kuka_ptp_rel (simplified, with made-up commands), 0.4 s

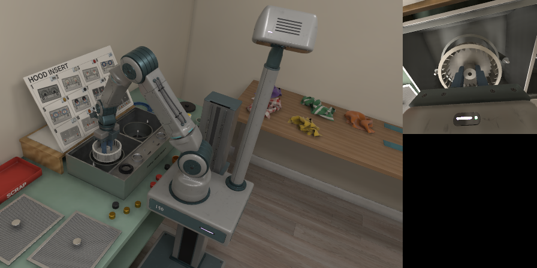R joints 78 34 -23 118 24 33 -23, 7 -440 941, 0 0 -100, -100 9 0, 25. Torso joints 591. Base. Camera 891 272 1834, -79 -26 -56, -40 90 16

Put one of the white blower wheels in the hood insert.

PTP_REL {A1 0.62, A2 1.07, A3 0.77, A4 0.12, A5 0.74, A6 -1.22, A7 -0.64}
GRIP(0.1)
